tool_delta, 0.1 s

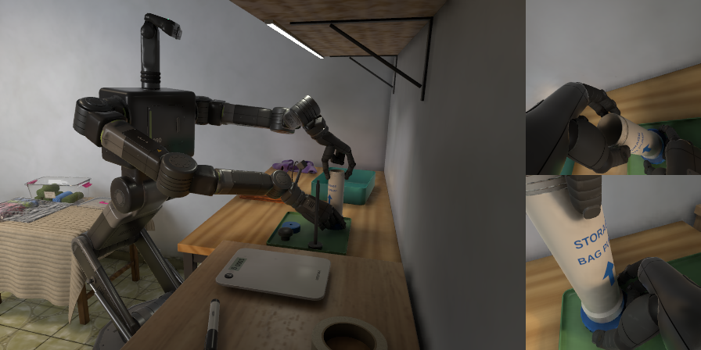R 224 418 1082, 51 71 48, 68 0 -73, 44, tips 16 7 125, 16 87 126, 6 45 63, -10 43 56, -22 42 51. L 231 263 1086, 0 100 0, -99 0 -13, 41, tips 16 -19 124, 24 -75 125, 6 -76 125, -9 -40 63, -21 -40 56. Base. Camera 437, 0 24 97, 100 -1 0

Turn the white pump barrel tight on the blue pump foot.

R500499501500500500485t501530496i501470496m500500500r500500500l500500500 L497500500500500563485t501479495i499512498m500512497r500500498l500500498 B500500500
